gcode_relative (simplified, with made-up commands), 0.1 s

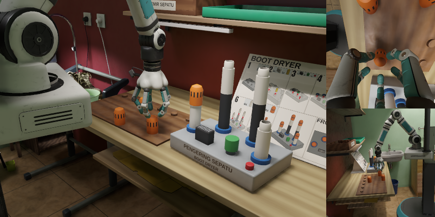R 461 181 852, 0 0 -100, 82 -57 0, 55, tips 0 -36 146, 34 -11 146, 21 29 146, -21 29 146, -35 -11 146. Base. Camera -1 -692 1254, 47 80 -37, 87 -50 1

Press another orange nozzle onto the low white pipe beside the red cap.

G91 G1 X0.0 Y0.0 Z0.0 A0.0 B0.0 C0.0 S55.3
